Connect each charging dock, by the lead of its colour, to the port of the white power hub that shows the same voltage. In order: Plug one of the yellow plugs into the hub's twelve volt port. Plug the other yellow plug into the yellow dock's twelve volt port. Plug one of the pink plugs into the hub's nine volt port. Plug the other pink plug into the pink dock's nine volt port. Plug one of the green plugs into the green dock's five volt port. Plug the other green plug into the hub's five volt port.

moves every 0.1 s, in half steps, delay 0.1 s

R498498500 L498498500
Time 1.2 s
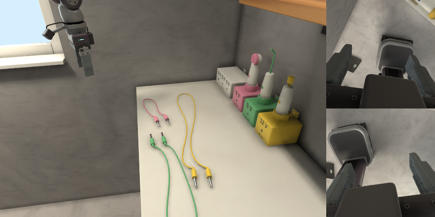C533 R454568268500600500551500414094e403464276 L429574432500600499551500414094e382484394

R498492500 L498492500
R498480498e500482500 L498478498e500482500
R498464498e502464500 L498464498e500464500
R498458498e504456499 L498458498e502456502
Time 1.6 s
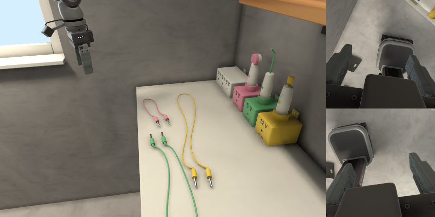C533 R454565268500600500551500414094e403463276 L429571432500600499551500414094e382482393

R498464500e504462499 L498464500e502464502
R498478500e504476499 L498478500e502478502
hold
hold
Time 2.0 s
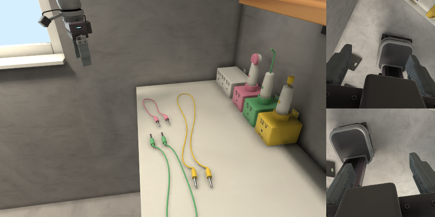C533 R454559268500600500551500414094e404455276 L429565432499600499551500414094e382475394

hold
hold
L499498496500502500493
L506506483500508498500
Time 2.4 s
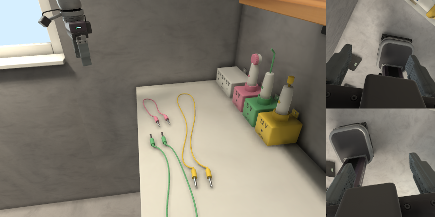C533 R454559268500600500551500414094e403455276 L429565432500600499551500414094e382475394

L514516470499516494490
L524526454501526492500
L528530443501532492489
L529534437499534490500
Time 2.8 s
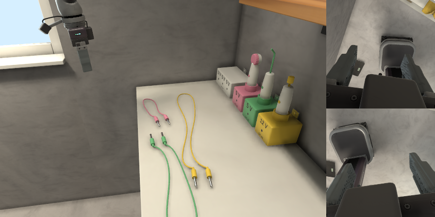C533 R454559268500600500551500414094e403455276 L433569424503600499538498407066e383475391

L531534437499534490489
L530534439499534490500
L530534439499534490489
L530534439498534488500
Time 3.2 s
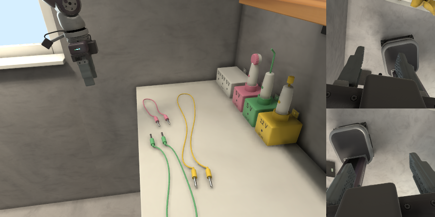C533 R454559268500600500551500414094e403455276 L440577411509600497513496401044e387476387

L531534437498534488490
L529534437501534490500
L528530443501532490494
L521526452499526492500
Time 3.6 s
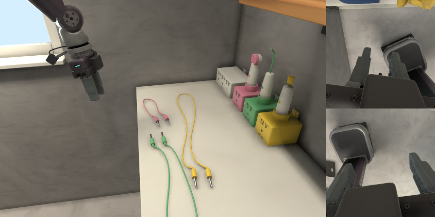C533 R454559268500600500551500414094e403455276 L447585398516599494488496401028e392479383

L515518465499518494500
R498498500 L507508481499510496500
hold
L498498500
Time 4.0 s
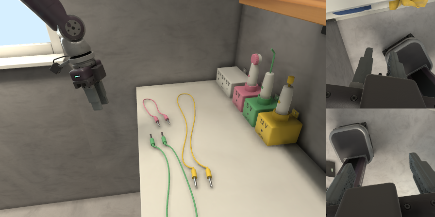C533 R454559268500600500551500414094e403455276 L450588392518598492476496403028e395482380

hold
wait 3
L496496501
hold
hold
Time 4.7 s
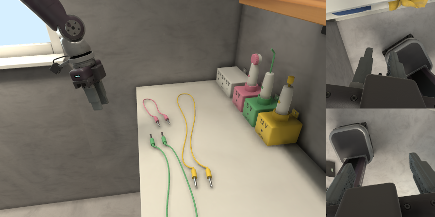C533 R454559268500600500551500414094e403455276 L450588392518598492476496403028e394481380

hold
B501501498
B504505491
B508510480
B513515470
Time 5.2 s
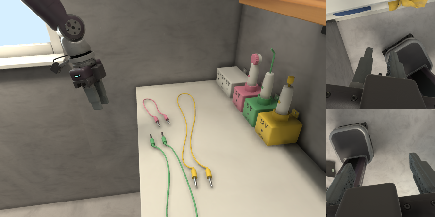C533 R454559268500600501550500414094e403455276 L451588392518598492475496403028e395481381

B517520460
B521525451
B525529443
B529532435
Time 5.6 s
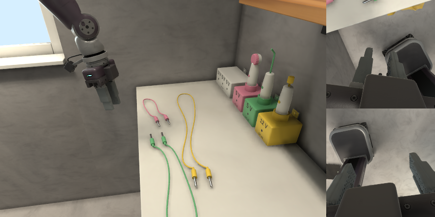C533 R450559267500600500540500408094e401455281 L461588391517598490464496407028e405481386

B531535429
B534537424
B535539421
B536539420
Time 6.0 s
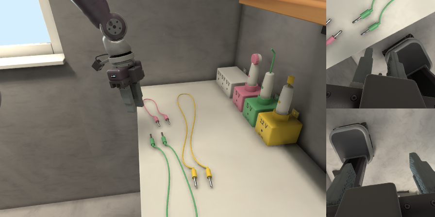C533 R443559267501600500521500402094e398455291 L479588386515598486446496416028e424481392

B537540418
B537539418
B535538422
B533537425
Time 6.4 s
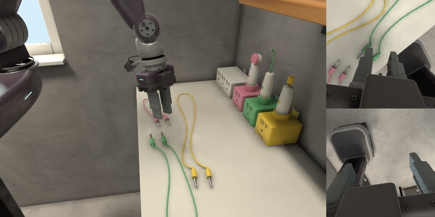C533 R436559269501600500497500400094e398455302 L499588375511598483427496431028e447481395

B530534430
B529532435
B525528443
B521524451
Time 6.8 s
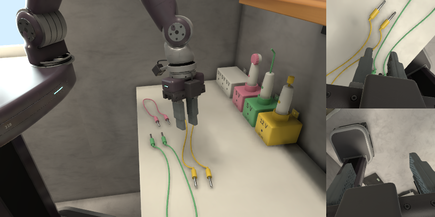C533 R430559271501600500476500403094e400455312 L514588362507598481415496448028e467481393

B517520461
B513515471
B508510480
B503504491
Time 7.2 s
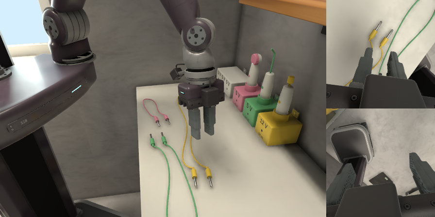C533 R427559273500600500464500407094e402455318 L522588353505598480409496459028e478481389

hold
hold
hold
hold
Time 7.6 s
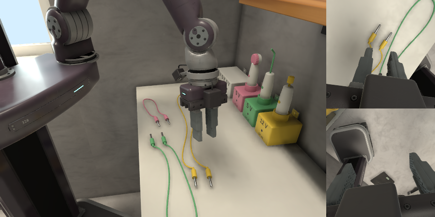C533 R426559273501600500462500407094e402455319 L522588352505598480408496460028e479481389

hold
hold
hold
L505522505498506498500
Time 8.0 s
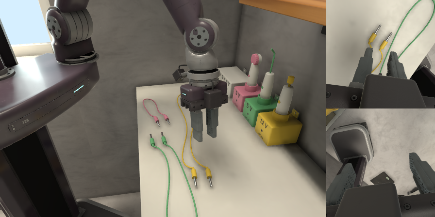C533 R426559273500600500462500407094e402455318 L522588352504598480408496460028e479481389

L511548508498514498500
L518572510495518497500
L518584512495522497500
L516574512495518497500
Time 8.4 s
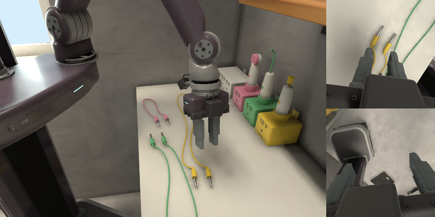C533 R426559273501600500462500407094e402455318 L525597353504598478405497468028e484488388

L510552511495514497500
L503526506
hold
hold
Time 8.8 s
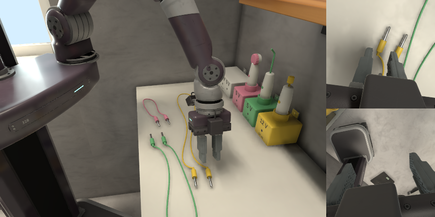C533 R426559273501600500462500407094e402455318 L527609354503597475402497478028e490497388

hold
L500508500500508498500
L500516498498516498500
L498524498495522497500
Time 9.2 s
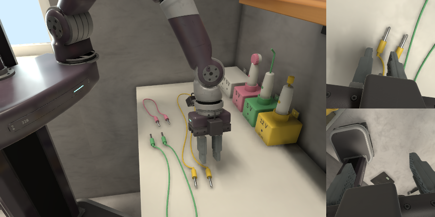C533 R426559273501600500462500407094e402455318 L527610354503597475402498481028e490498388

L498526498493526497500
L496528499495522497500
L498528500498514498500
L500526500
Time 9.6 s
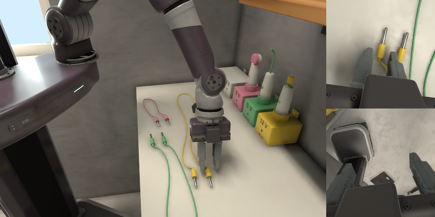C533 R426559273501600500462500407094e402455318 L527616353500596472400499497028e492504388

L498524500
L498514500
L498504502
hold
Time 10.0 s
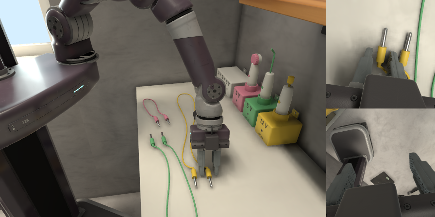C533 R426559273501600500462500407094e402455318 L527621353500596471400500500028e493508388

L498502502500500498472
hold
hold
hold
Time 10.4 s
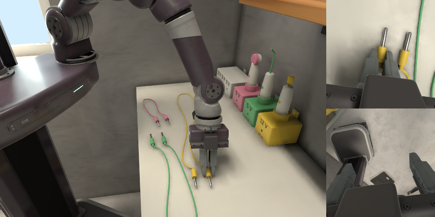C533 R426559273501600500462500407094e402455318 L527621353501596471400500500013e493508388

hold
hold
L500472502500494502500
L501446508503486504500
L503438534507476505500
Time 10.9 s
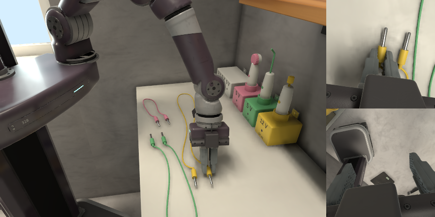C533 R426559273500600500462500407094e402455318 L527617353500596471400499497012e492506388

L503448564509470507500
L506464594509466507500
L508482612509464509500
L509492618509464509500
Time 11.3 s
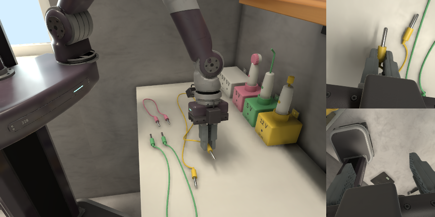C533 R426559273501600500462500407094e402455318 L528608368502597477403496475012e491496394

L509494616511464508500
L506494612511464508500
L506494608511464506500
L508496612513462506500
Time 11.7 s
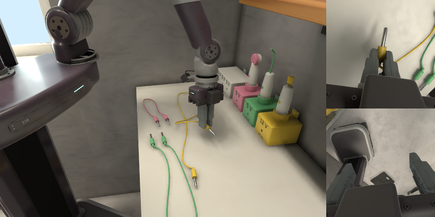C533 R426559273501600500462500407094e402455318 L530607391501599484414492450012e493492407

L510498614513462504500
L512500609512464496500
L513500605511464490500
L516500607512464484500
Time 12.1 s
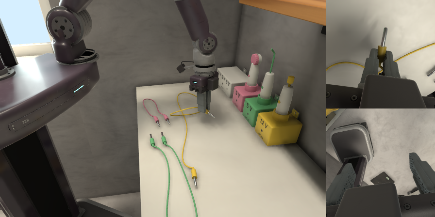C533 R426559274501600500462500407094e402455318 L532607414504600492430497429012e494491418

L516500609512464484500
L516500613512464484500
L517502617512464482500
L517502617512466482500
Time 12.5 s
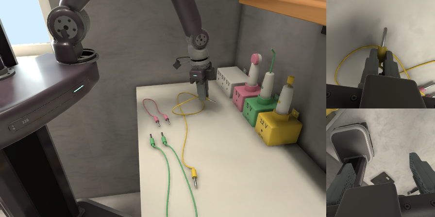C533 R426559274501600500462500407094e402455318 L536608437515599501451509413012e492491429

L517502619512466484500
L517502617512466484500
L516502609512466484500
L513500587510472486500
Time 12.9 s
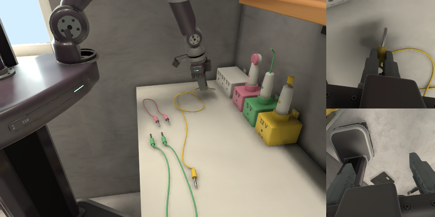C533 R426559274501600500462500407094e402455318 L540609461525596514475520405012e491494440

L509498565506478489500
L505496536
L500496514502496498500
hold
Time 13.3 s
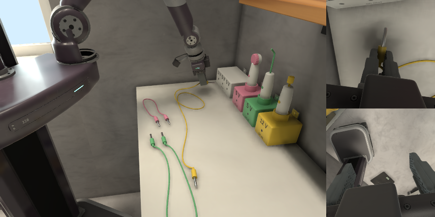C533 R426559274501600500462500407094e402455318 L541609473528594521489525404012e489498445

L498498500
L500500502502498500500
L503504518502492500500
L507508535502486498500
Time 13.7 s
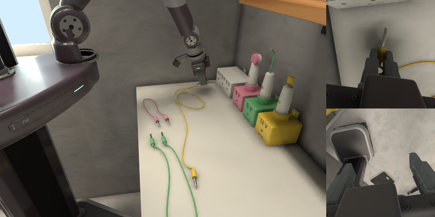C533 R426559274500600500462500407094e402455318 L541609473528593522490526404012e488499444

L511512547504482497500
L511512551506482497500
L512512553505480495500
L511512551503480495500
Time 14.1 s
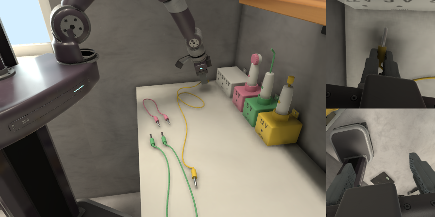C533 R426559274501600500462500407094e402455318 L544612483526592528503528404012e489505448

L514508538504486497500
L516504524502492498500
L518500514502496500500
L519498505
